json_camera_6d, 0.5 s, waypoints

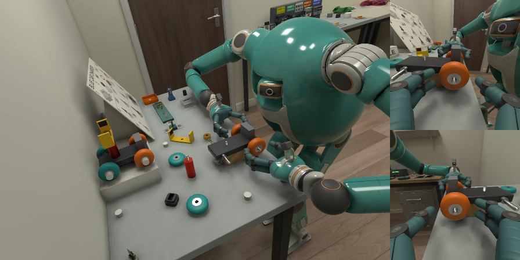R 146 -6 771, 39 56 -73, -91 33 -24, 72, tips 0 -45 145, 12 44 147, -12 44 147. L 201 59 658, -35 -34 87, 91 -33 23, 72, tips 0 45 145, 12 -44 146, -12 -44 146. Base. Camera 489, -16 -82 -54
{"right": {"position": [0.146, -0.006, 0.771], "rotation": [-0.113, -0.761, -0.639, -0.912, 0.334, -0.237], "gripper": 0.072, "thumb": [0.000, -0.045, 0.145], "index": [0.012, 0.044, 0.147], "middle": [-0.012, 0.044, 0.147]}, "left": {"position": [0.201, 0.059, 0.658], "rotation": [-0.209, -0.881, -0.426, 0.915, -0.329, 0.233], "gripper": 0.072, "thumb": [0.000, 0.045, 0.145], "index": [0.012, -0.044, 0.146], "middle": [-0.012, -0.044, 0.146]}, "base": [0.000, 0.000, 0.000]}

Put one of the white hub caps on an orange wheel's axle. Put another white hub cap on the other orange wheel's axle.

{"right": {"position": [0.130, -0.043, 0.779], "rotation": [-0.114, -0.761, -0.638, -0.912, 0.335, -0.237], "gripper": 0.072, "thumb": [0.000, -0.045, 0.145], "index": [0.012, 0.044, 0.147], "middle": [-0.012, 0.045, 0.147]}, "left": {"position": [0.207, 0.051, 0.618], "rotation": [-0.210, -0.880, -0.425, 0.913, -0.331, 0.236], "gripper": 0.072, "thumb": [0.000, 0.045, 0.145], "index": [0.012, -0.045, 0.146], "middle": [-0.012, -0.044, 0.146]}, "base": [0.000, 0.000, 0.000]}
